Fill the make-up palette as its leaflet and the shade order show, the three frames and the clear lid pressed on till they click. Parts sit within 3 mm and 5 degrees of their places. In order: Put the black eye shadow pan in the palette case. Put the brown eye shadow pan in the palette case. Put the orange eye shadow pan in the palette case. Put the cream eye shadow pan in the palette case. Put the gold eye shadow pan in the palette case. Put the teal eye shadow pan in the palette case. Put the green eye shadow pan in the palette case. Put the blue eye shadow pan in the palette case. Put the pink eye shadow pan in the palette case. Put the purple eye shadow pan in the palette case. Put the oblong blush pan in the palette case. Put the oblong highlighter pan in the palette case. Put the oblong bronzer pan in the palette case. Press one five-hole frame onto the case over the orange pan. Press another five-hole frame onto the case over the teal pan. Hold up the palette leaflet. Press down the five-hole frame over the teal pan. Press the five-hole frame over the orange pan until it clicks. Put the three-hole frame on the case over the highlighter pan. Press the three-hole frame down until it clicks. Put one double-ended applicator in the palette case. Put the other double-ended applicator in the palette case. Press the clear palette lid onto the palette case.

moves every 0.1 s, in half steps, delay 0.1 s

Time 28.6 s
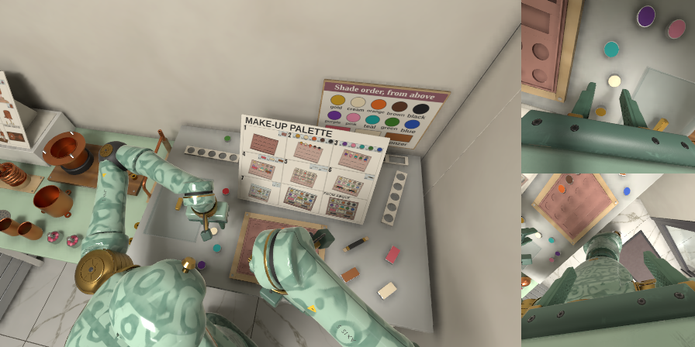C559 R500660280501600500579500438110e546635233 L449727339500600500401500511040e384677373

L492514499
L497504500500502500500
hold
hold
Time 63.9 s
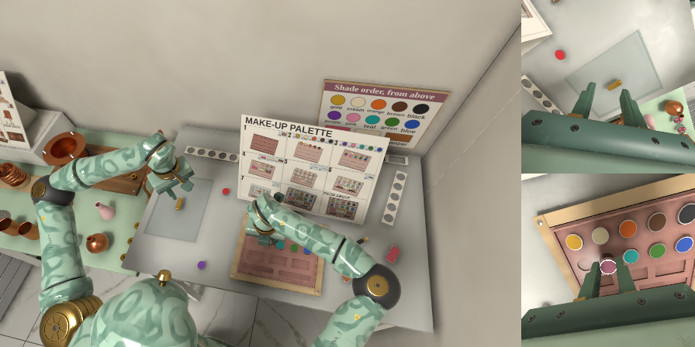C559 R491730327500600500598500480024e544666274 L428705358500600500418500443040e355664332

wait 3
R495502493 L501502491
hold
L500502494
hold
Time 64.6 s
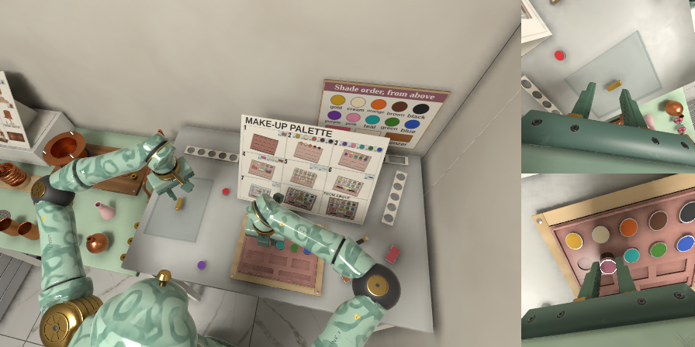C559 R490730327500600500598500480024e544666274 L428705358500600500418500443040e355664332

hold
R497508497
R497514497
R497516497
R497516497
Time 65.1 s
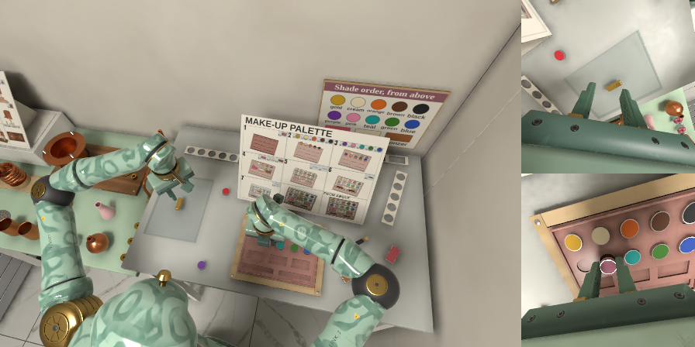C559 R490732327500600500598500480024e544667274 L428705358500600500418500443040e355665332

R497514497
R497510497
R499506496
R498506494500500500510
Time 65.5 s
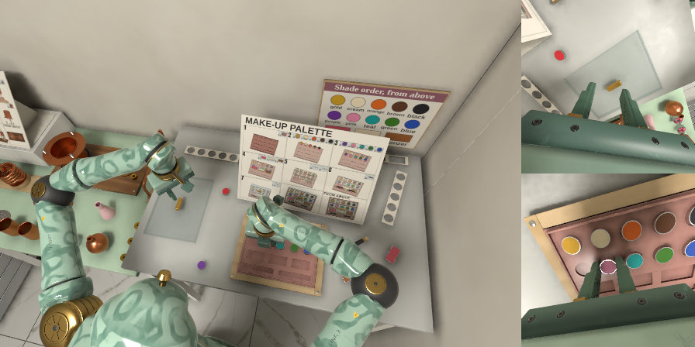C559 R490734328500600500598500480024e544668275 L428705358500600500418500443040e355665332

R498504494500500500505
hold
hold
R497500497 L501502491500502500500
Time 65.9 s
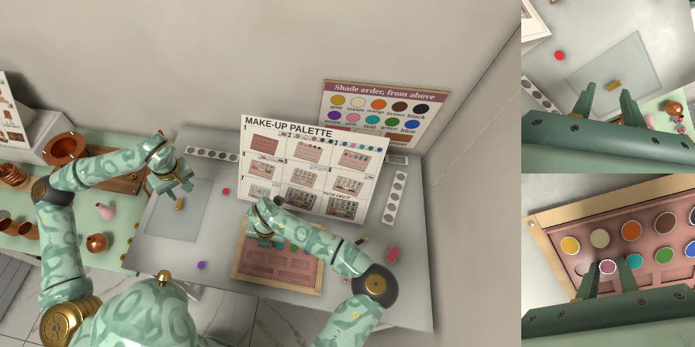C559 R490735327500600500598500480029e544669275 L428705358500600500418500443040e355665332

R497486497500504500500 L504506477500508500500
R502468495500512500500 L510514460500514500500
R524450491500528500500 L518526431500526500500
R551444489500544500537 L524536405498538501500
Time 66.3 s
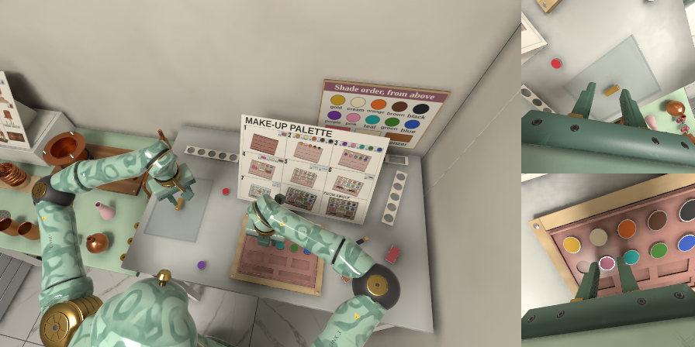C559 R491730327500600500596500473029e544667274 L429708352500600501413500450040e355665332

R576460486500554500500 L529540390497544499500
R595480485498560501500 L531542385497546499500
R603494484498562501500 L529544386498546501500
R603498484500560500500 L529544390498544501500e560538522
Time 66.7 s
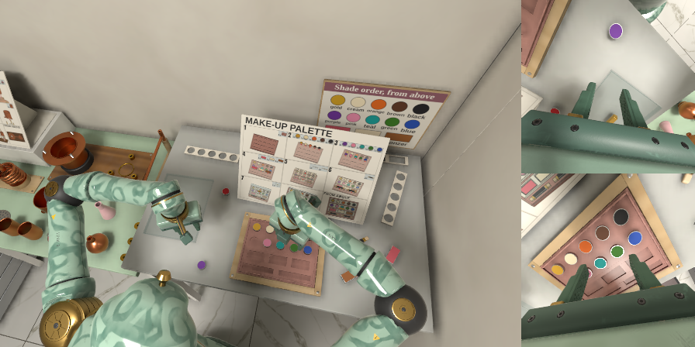C559 R510722325500600500577500436066e552664264 L435717330500600501402500481040e360669335

R603500484499560498500 L524546407497540499500
R603502484499560498500 L518544429497532499500
R601500485499560498500 L511536455497522499500
R603500484499560498500 L507526474498514501500
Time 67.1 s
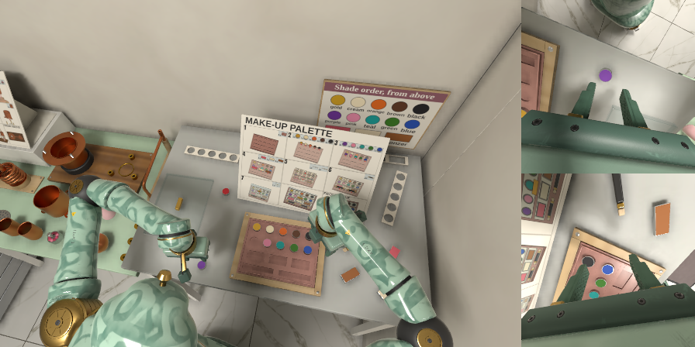C559 R536722322500600500535500406066e562666248 L439727312500600501400500509040e372676338

R606500485500560500500 L503514486
R603500484500560500500
R603500484499558498500 L502500493499500498500
R602500482497558499500 L500500494
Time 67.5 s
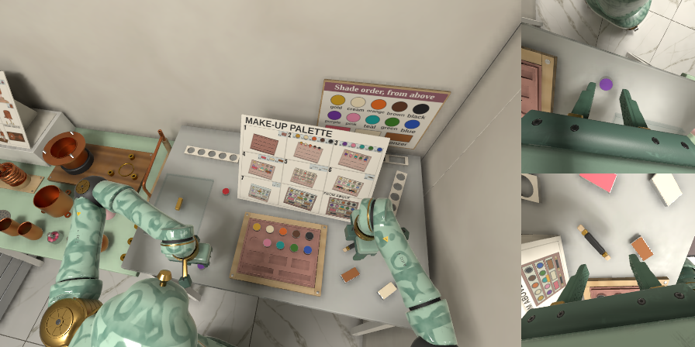C559 R556722320499600500495500400066e565668242 L440729311500600500401499512040e373677339

R596506483497556499500
R589512485499554498500
R570520488499546498500
R547528488499536498500
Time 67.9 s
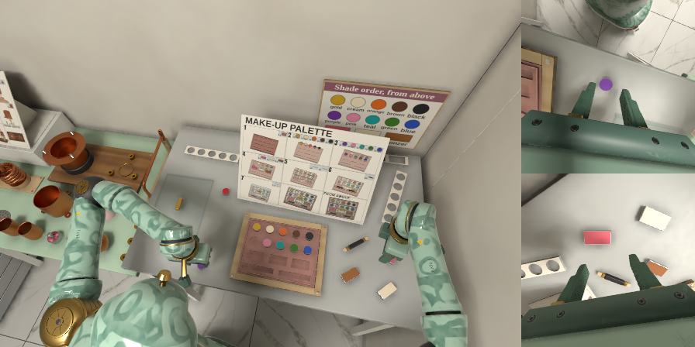C559 R578724318499600500454499411066e567670238 L440729311500600500401500512040e373677339

R522530491499524498500
R504524494499512498500
R492514495
R486506497500498500500
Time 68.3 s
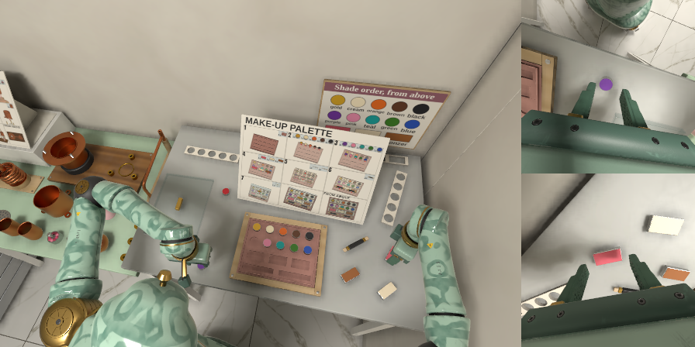C559 R585729317500600499439499421066e567673239 L440729311500600500401500512040e373677339

R485502495500496500500
hold
L502504495
R483502496 L504518494
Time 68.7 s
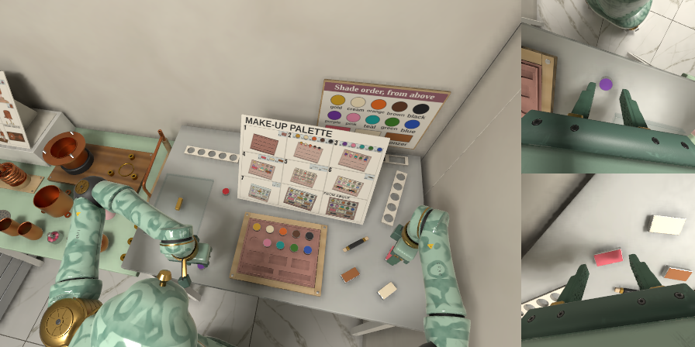C559 R585729317500600500438500421066e568673238 L440729311500600500401500512040e373677339

L506530493
L504534494
L502528495
L502516493
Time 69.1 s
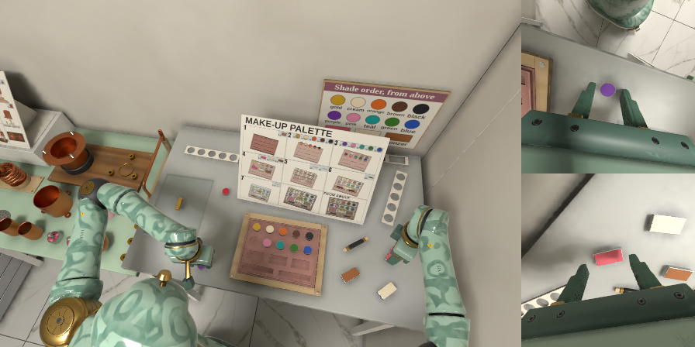C559 R585729317500600500438500421066e567673239 L440736311500600500401500512040e373681339

L502506493500500500476
hold
hold
L500500494
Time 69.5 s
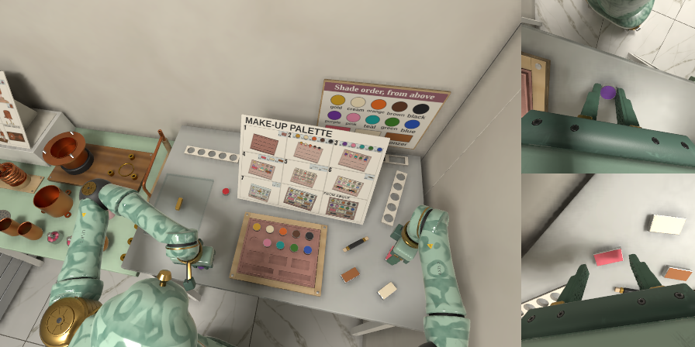C559 R585729317500600500438500421066e567673239 L441736311500600500401500512024e374681339

L500496494
L500482496
L507464497
L533450509500502500500
L562444521500506500500
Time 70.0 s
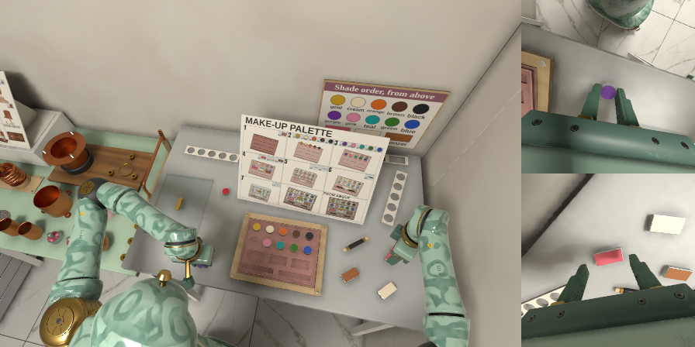C559 R585729317500600500438500421066e568673239 L441732312500600500401500512024e374679339

L588462533500506500500
L603484540500504500500
L607498545499504498500
L604504542501506497500e591516486
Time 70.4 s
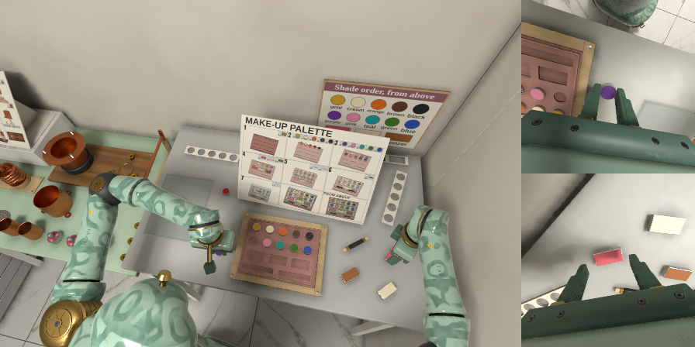C559 R585729317500600500438500421066e567673239 L459724319499600499401499516024e388671338

L586514534
L568522526501504497500
L540526515
L517526504
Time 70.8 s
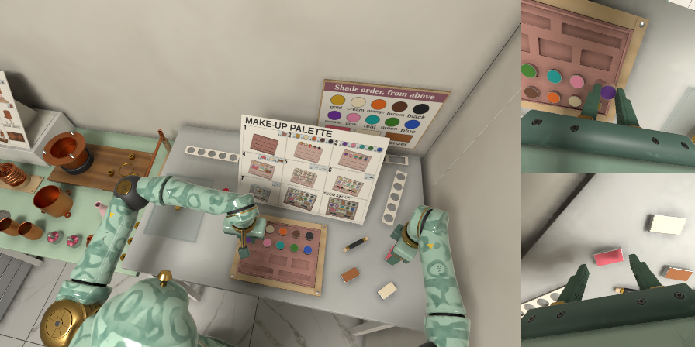C559 R585729317500600500438500422066e567673239 L478726328499600499402499519024e404672335

L506516498
L500506496
hold
hold
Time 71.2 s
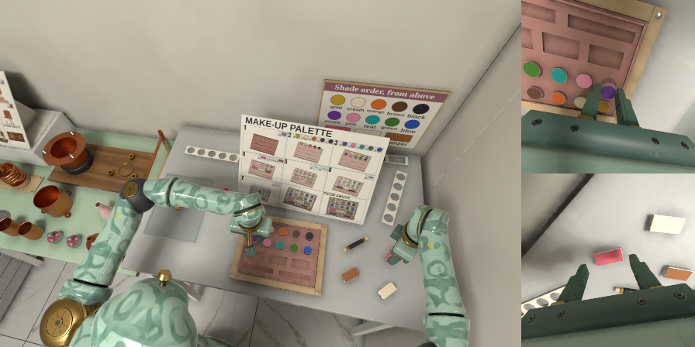C559 R585729317500600500438500421066e567673239 L481729329500600500402500520024e406674334

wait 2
L497508493
R483506494 L497514493
R483520494 L499516492
R485536493 L500516494
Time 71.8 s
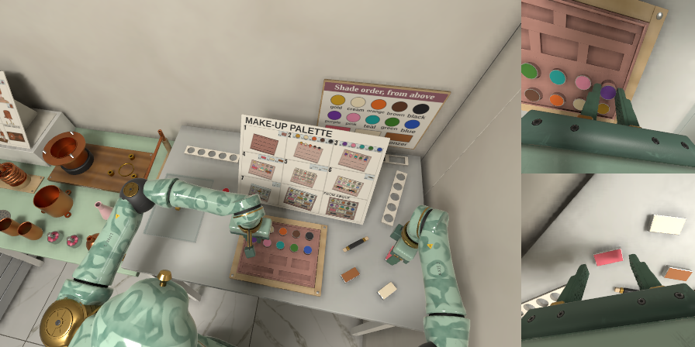C559 R585729317500600500438500421066e568674238 L481731329500600500402500520024e405675335

R485538495 L498514494
R485530495 L498508494
R485518495500494500500 L498504494
R485508493500494500476 L498504494500500500510
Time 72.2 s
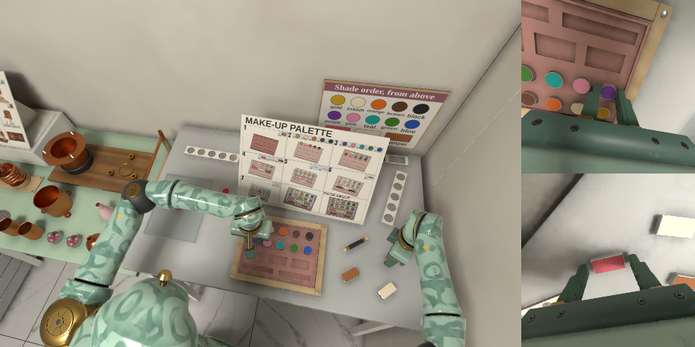C559 R584736317500600500438500421066e568677239 L481733329500600500402500520024e405676335

L498502494500500500505
R485500495
hold
R485498495 L499500496
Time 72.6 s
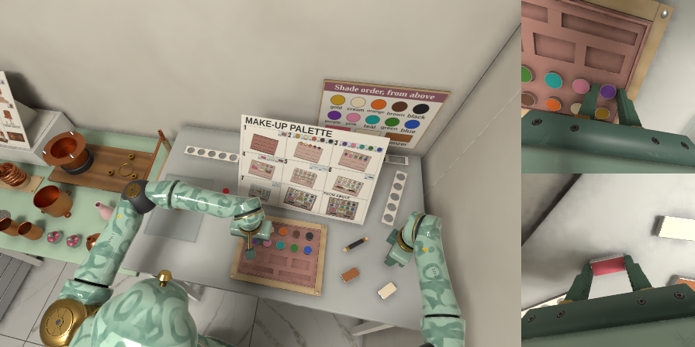C559 R585737317500600500439500421051e568677238 L480733329500600500402500520029e405676335

R485484495498494501500 L499486496
R481466495498488501500 L493470498
R461444493500470500500 L470456516
R436432495500452500500 L445452534
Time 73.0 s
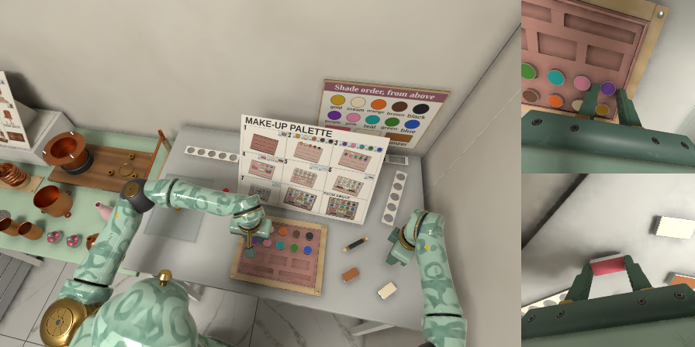C559 R584731317500600500442500418051e568674238 L479729330500600500402500520029e402672335

R406448495497442499500 L427462549500500500500
R385474497497438499500 L420476554
R378494495498436501500 L428488547e454510509
R374500495499436503500 L443492537e472514506
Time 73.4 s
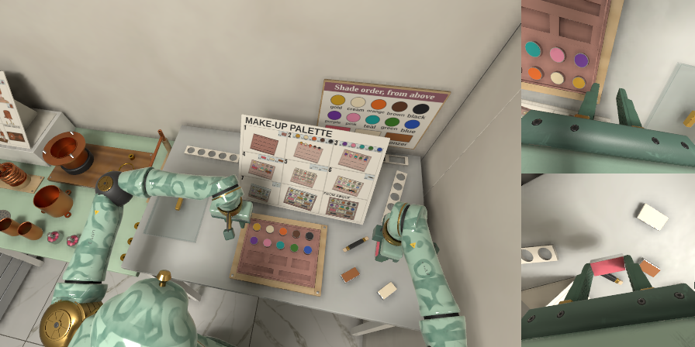C559 R565722317501600501481501402051e567669237 L464721341500600500402500520029e386668337

R375502497499438503500 L462494523
R379502497499440503500 L475498514
R379502497499438503500 L489500504
R377502498499438503500 L497500497
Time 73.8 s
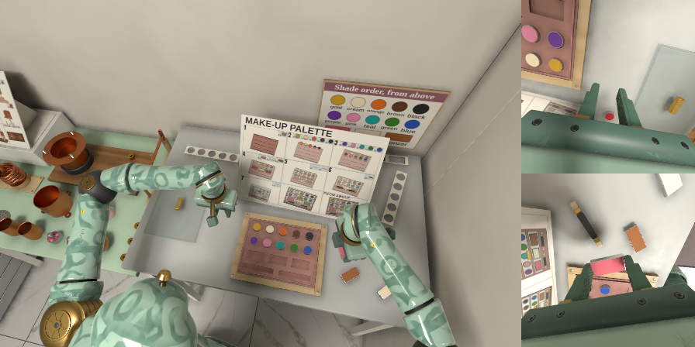C559 R539722317501600500527500404051e564667244 L456720347500600500402500520029e380668337

R377502498498438501500
R375502497501438502500
R375502499501440502500
R377504498499440503500
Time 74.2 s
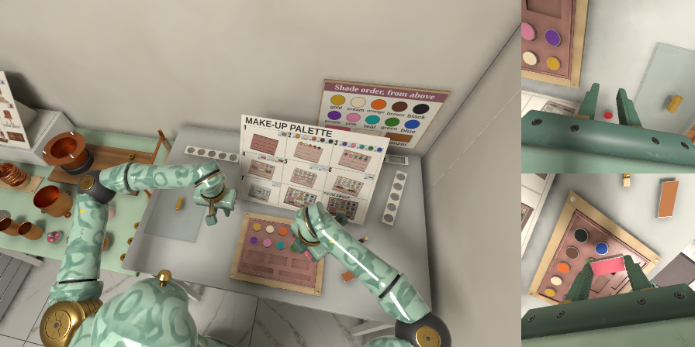C559 R513722317501600501568500427051e557664258 L456720347500600500402500520029e380668337

R379506497499440503500
R385512497499444503500
R407524497501452502500
R430532497501460502500
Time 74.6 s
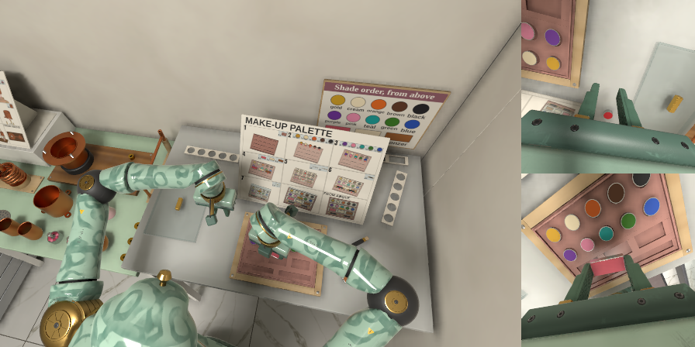C559 R489724317501600500592499462051e545663272 L456720347500600500402500520029e380668337

R458534497499472503500
R480528497501484502500
R492516497501492502500
hold
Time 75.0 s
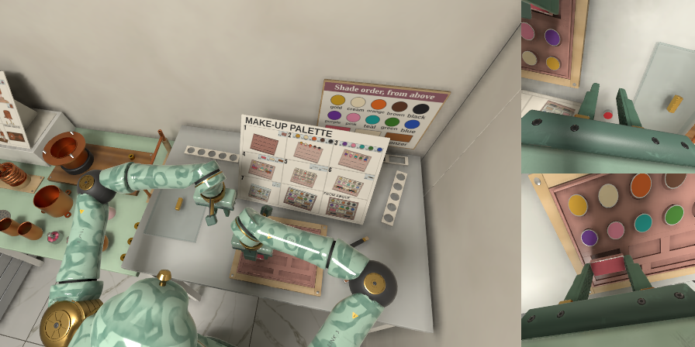C559 R482730318500600500598500479051e542665275 L456720347500600500402500520029e380668337

hold
hold
R494506496
R494510496500498500500
R494514496
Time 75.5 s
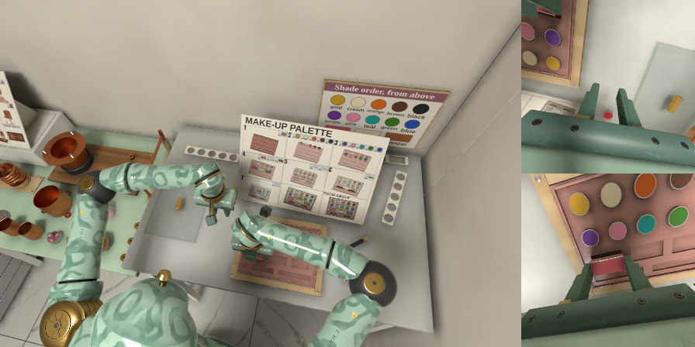C559 R481731317500600500598500480051e542666276 L456720347500600500402500520029e380668337

R497516497
R497514497
R497510497
R496506495
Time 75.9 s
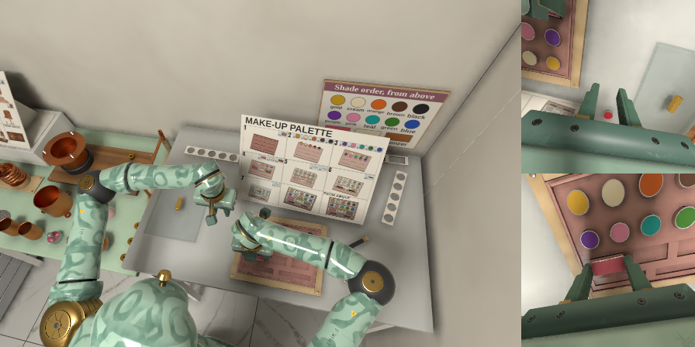C559 R481734318500600500598500481051e542668276 L456720347500600500402500520029e380668337

R496504495500500500510
R497504497500500500505
R497502497
hold
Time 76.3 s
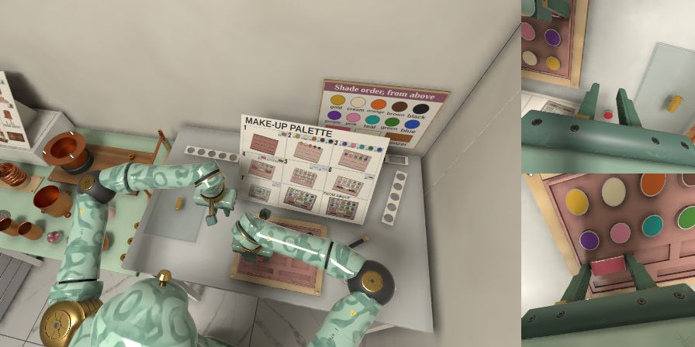C559 R481735318500600500598500481056e542668276 L456720347500600500402500520029e380668337

R498498494
R498482494500502500500
R504464494500506500500
R529450487500514500500
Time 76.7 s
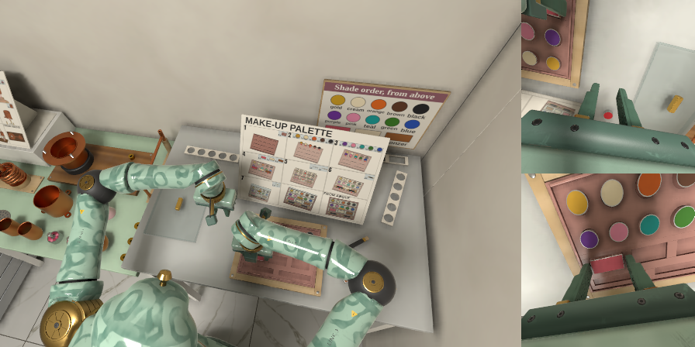C559 R482730317500600500598500479056e543666275 L456720347500600500402500520029e380668337

R562446476500522500484
R591460469498526501500
R607482466498526501500
R615496465500526500500
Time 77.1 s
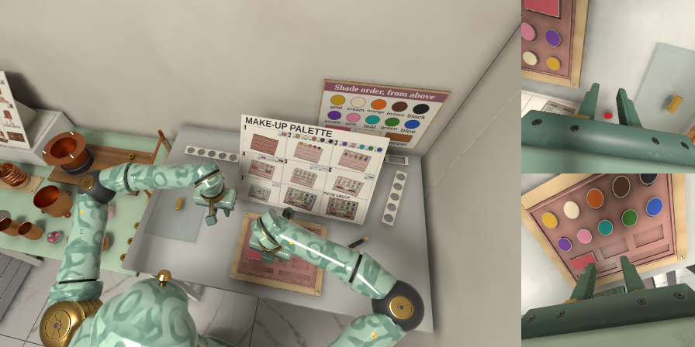C559 R498722313500600500593500464040e551662265 L456720347500600500402500520029e380668337

R614500463499528498500
R616500462497528499500
R619500463498528501500
R619500463500528500500
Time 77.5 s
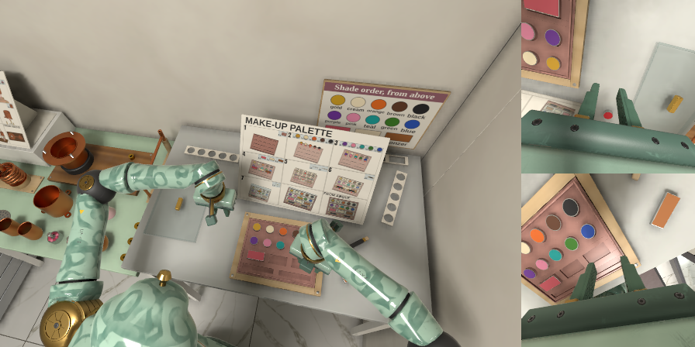C559 R523722306500600500584501446040e564665244 L456720347500600500402500520029e380668337

R619500463499528498500
R616502462499528498500
R619502463499528498500
R619504463499526498500
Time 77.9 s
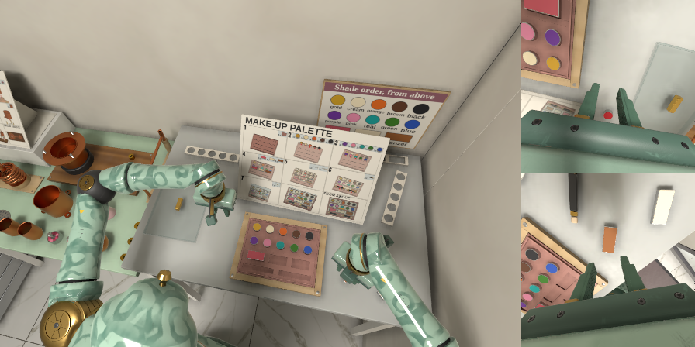C559 R549722299499600501571501430040e569670224 L456720347500600500402500520029e380668337

R612506463499526498500
R592516467497522497500
R571526473497518497500
R542530482499514498500
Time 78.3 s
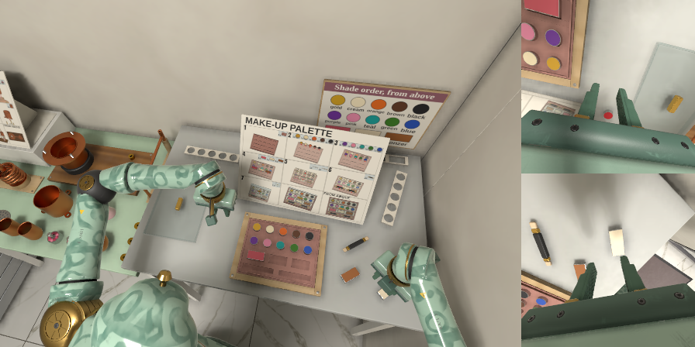C559 R571724293499600500558500418040e570675214 L456720347500600500402500520029e380668337

R520526490499508498500
R506514493499504498500
R502504493
hold
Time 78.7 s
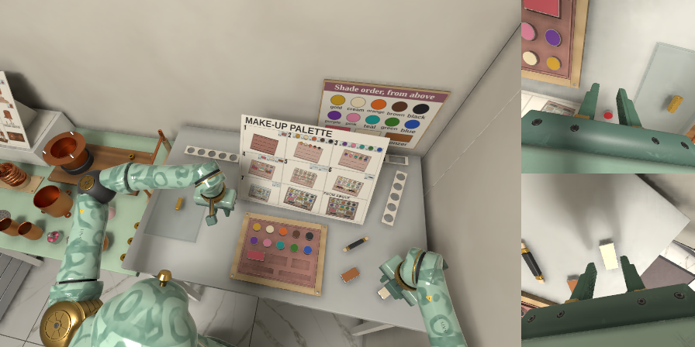C559 R575729292500600500553500415040e571677212 L456720347500600500402500520029e380668337

hold
hold
hold
R500516494
R500532494500498500500
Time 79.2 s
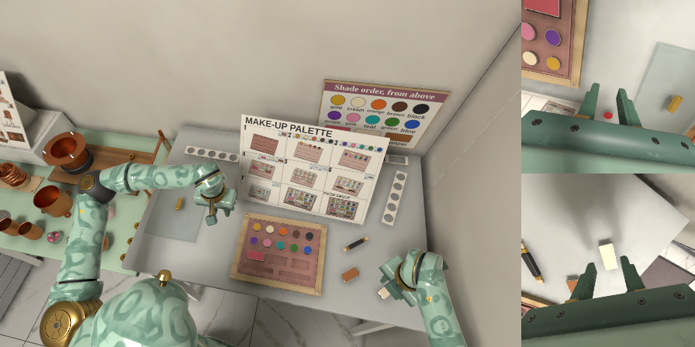C559 R575729292500600500553500415040e571677212 L456720347500600500402500520029e380668337

R500536494
R500528494
R500516494
R500504494500500500477
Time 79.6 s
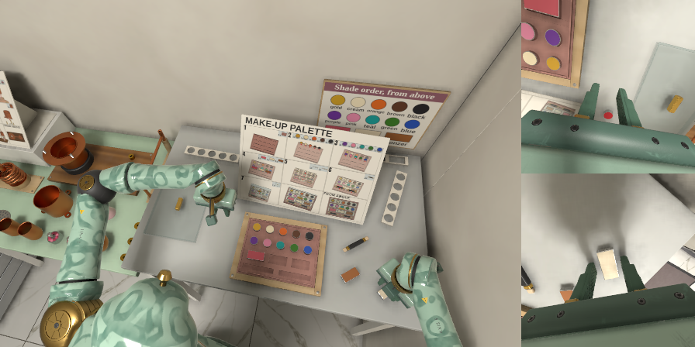C559 R575737292500600500554500416040e571679212 L456720347500600500402500520029e380668337

R498498494
R498498494
hold
R500496494
R500480494
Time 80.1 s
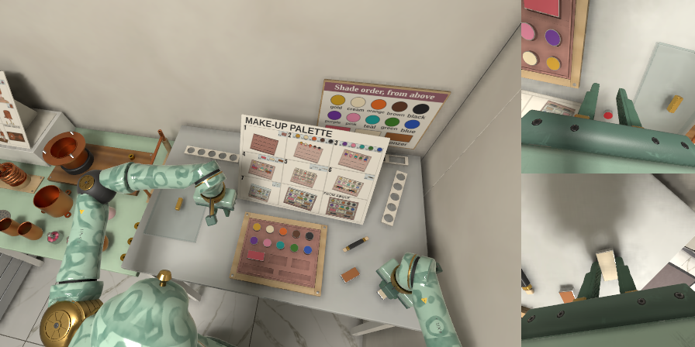C559 R575737292500600500554500416025e571680212 L456720347500600500402500520029e380668337

R494462496500504500500
R471444503498514501500
R442434511498522501500
R414450520498526501500
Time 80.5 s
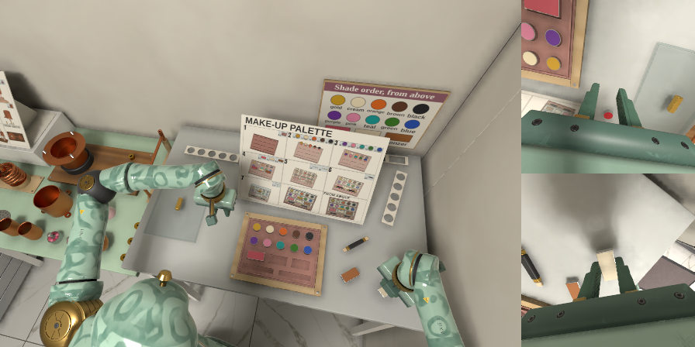C559 R573729292500600500550500413025e571678212 L456720347500600500402500520029e380668337

R394476526498528501500
R385492529498530501500
R383500530501530502500e486478608
R379502531501530502500
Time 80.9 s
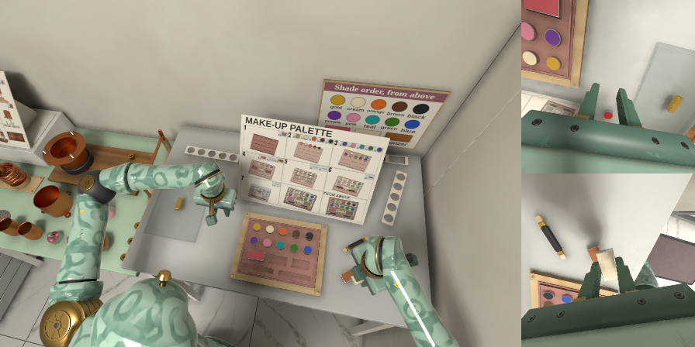C559 R552722299501600500530499405025e570673223 L456720347500600500402500520029e380668337

R381500531501530502500
R379502531501528502500
R379502531501528502500
R383504530501528502500
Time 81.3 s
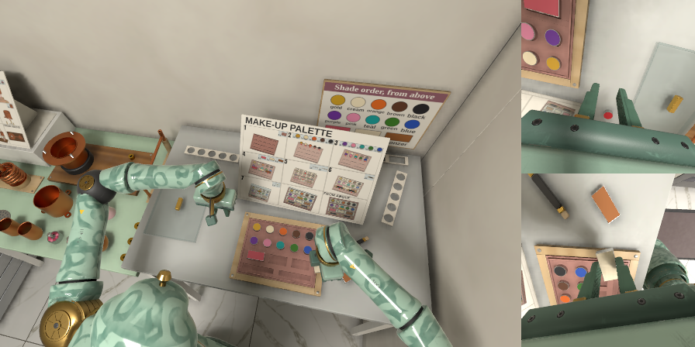C559 R523722307502600500505500400025e564668246 L456720347500600500402500520029e380668337

R387508530501528504500
R407520525501524504500
R427530517501520502500
R456532508501514502500
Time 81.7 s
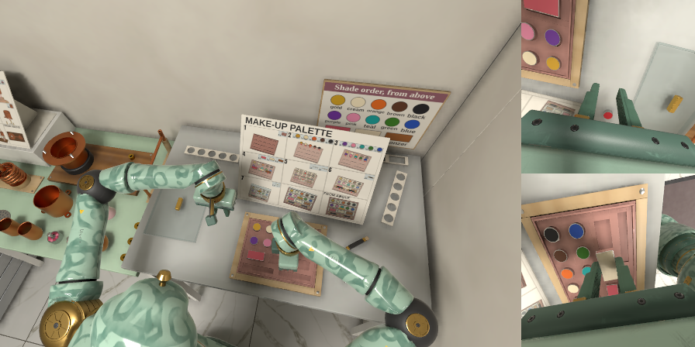C559 R504724313501600500487500401025e557669260 L456720347500600500402500520029e380668337

R479528502501508502500
R493516498
hold
hold
